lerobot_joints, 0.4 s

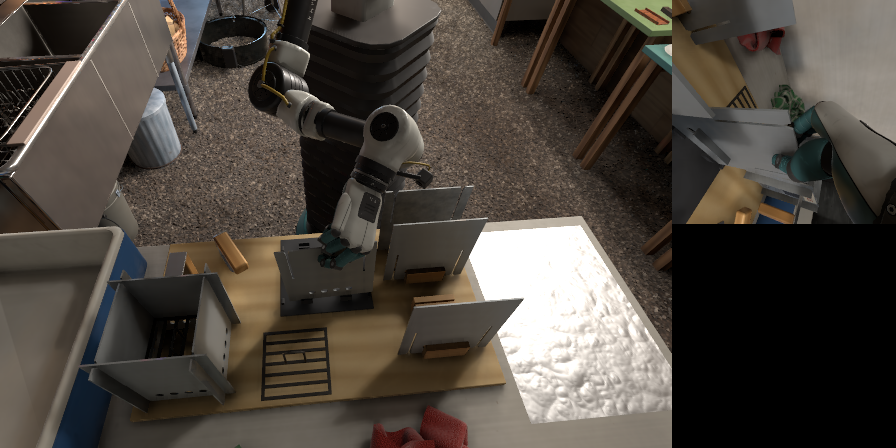R joints 5 43 94 -8 -94 28, 355 -603 190, -45 -43 -78, 71 -70 -3, 0, tips 15 40 124, 23 52 126, 6 53 125, -10 43 56, -22 42 51. Torso joints 457. Base. Camera 588 -864 710, -40 48 -78, 77 64 0
{"j1.pos": 5.1, "j2.pos": 42.5, "j3.pos": 94.2, "j4.pos": -7.6, "j5.pos": -93.6, "j6.pos": 27.9, "grip.pos": 0, "thumb_x.pos": 15.3, "thumb_y.pos": 40.2, "thumb_z.pos": 124.4, "index_x.pos": 23.3, "index_y.pos": 51.9, "index_z.pos": 125.7, "middle_x.pos": 6.0, "middle_y.pos": 52.8, "middle_z.pos": 124.9, "ring_x.pos": -9.9, "ring_y.pos": 43.0, "ring_z.pos": 55.6, "little_x.pos": -21.8, "little_y.pos": 41.5, "little_z.pos": 50.5, "t1.pos": 456.6, "forward.pos": 0.0, "left.pos": 0.0, "turn_left.pos": 0.0}

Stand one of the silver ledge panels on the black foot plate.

{"j1.pos": 2.9, "j2.pos": 45.6, "j3.pos": 94.8, "j4.pos": -3.6, "j5.pos": -92.9, "j6.pos": 29.8, "grip.pos": 0, "thumb_x.pos": 14.9, "thumb_y.pos": 61.3, "thumb_z.pos": 115.4, "index_x.pos": 20.1, "index_y.pos": 38.9, "index_z.pos": 119.7, "middle_x.pos": 5.4, "middle_y.pos": 45.1, "middle_z.pos": 121.0, "ring_x.pos": -10.1, "ring_y.pos": 42.8, "ring_z.pos": 55.6, "little_x.pos": -21.4, "little_y.pos": 41.5, "little_z.pos": 50.6, "t1.pos": 456.7, "forward.pos": 0.0, "left.pos": 0.0, "turn_left.pos": 0.0}
